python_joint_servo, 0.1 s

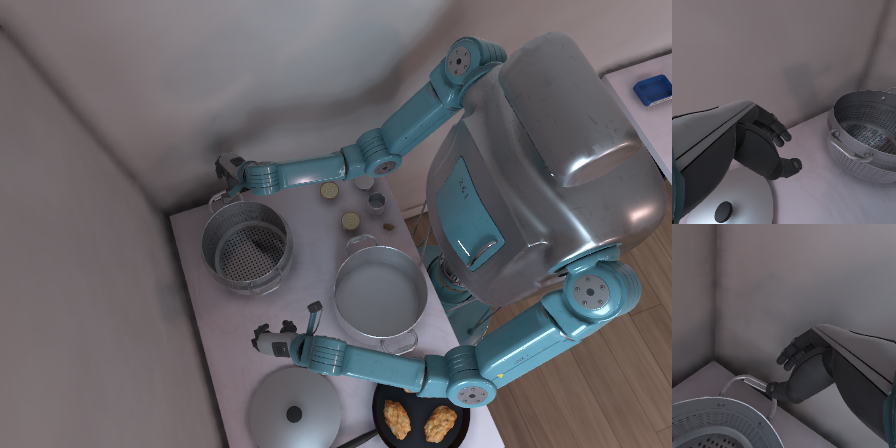R joints 34 0 2 71 -41 -79 87, 589 -358 213, 35 -5 -93, 12 -99 10, 32, tips 15 23 125, 21 70 125, 4 71 125. L joints 42 14 -37 74 40 -58 36, 575 51 232, -8 -50 -86, -100 7 5, 31, tips 15 -23 124, 21 -68 125, 4 -70 125. Torso joints 480. Base. Camera 507 281 1380, -12 -34 -93, -94 33 0
right.servo_j([0.595, -0.004, 0.030, 1.245, -0.711, -1.373, 1.511])
right.gripper.move(0.032)
right.move_thumb(0.015, 0.023, 0.125)
right.move_index(0.021, 0.070, 0.125)
right.move_middle(0.004, 0.071, 0.125)
left.servo_j([0.728, 0.239, -0.639, 1.299, 0.705, -1.004, 0.621])
left.gripper.move(0.031)
left.move_thumb(0.015, -0.023, 0.124)
left.move_index(0.021, -0.068, 0.125)
left.move_middle(0.004, -0.070, 0.125)
torso.move(0.480)
base.move(0.000, 0.000, 0.000)

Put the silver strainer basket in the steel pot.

right.move_middle(0.004, 0.070, 0.126)
left.servo_j([0.808, 0.214, -0.709, 1.221, 0.810, -1.005, 0.373])
left.gripper.move(0.033)
left.move_index(0.021, -0.070, 0.125)
left.move_middle(0.004, -0.071, 0.125)
